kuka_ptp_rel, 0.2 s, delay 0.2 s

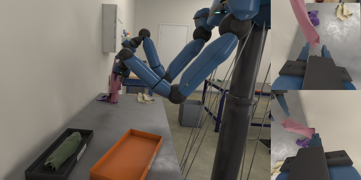R joints -10 30 126 -7 -108 -85, 617 -150 399, 74 1 -67, 67 -1 74, 2. L joints -15 26 102 37 -97 -62, 582 -55 268, 23 -68 -70, -97 -6 -25, 44. Torso joints 756. Base. Camera 417 973 469, 6 -97 -24, -100 -8 5

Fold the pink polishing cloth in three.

R: GRIP(0.0)
L: PTP_REL {A1 -4.30, A2 -4.49, A3 4.70, A4 -9.45, A5 6.37, A6 3.21}
